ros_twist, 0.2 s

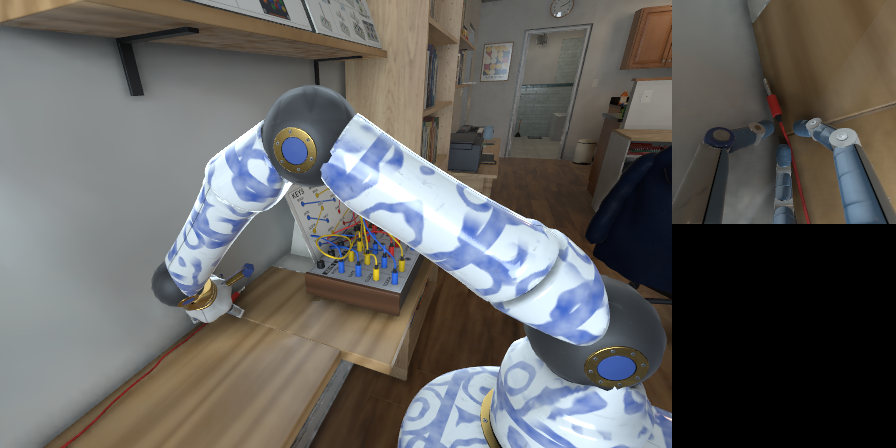R 676 12 20, 46 -54 -71, -47 53 -71, 26, tips 0 -22 146, 18 10 147, -19 10 146. Base. Camera 120 356 459, 53 -76 -39, -83 -56 -4

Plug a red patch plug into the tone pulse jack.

twist: {linear: {x: -0.065, y: 0.004, z: -0.011}, angular: {x: 0.00, y: 0.00, z: 0.00}}
gripper: {position: 0.027}
thumb: {thumb_x: 0.000, thumb_y: 0.000, thumb_z: 0.000}
index: {index_x: 0.000, index_y: 0.000, index_z: 0.000}
middle: {middle_x: 0.000, middle_y: 0.000, middle_z: 0.000}
cmd_vel: {linear: {x: 0.000, y: 0.000}, angular: {z: 0.00}}
